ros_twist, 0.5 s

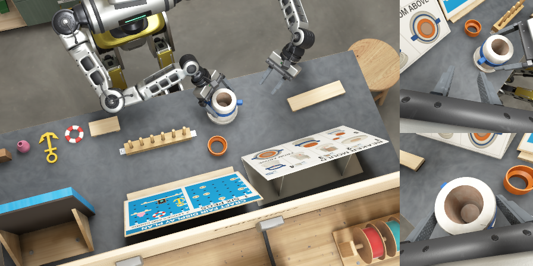R 437 202 81, 57 42 -71, 59 -81 0, 110. L 474 353 172, 28 -60 -75, -91 -42 0, 45. Base. Camera 971 -182 1662, -27 15 -95, 39 92 4

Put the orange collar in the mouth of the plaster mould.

right_twist: {linear: {x: -0.087, y: -0.100, z: 0.114}, angular: {x: 0.00, y: 0.00, z: 0.00}}
right_gripper: {position: 0.110}
left_twist: {linear: {x: 0.104, y: -0.156, z: -0.085}, angular: {x: -0.03, y: 0.00, z: -0.13}}
left_gripper: {position: 0.034}
cmd_vel: {linear: {x: 0.000, y: 0.000}, angular: {z: 0.000}}
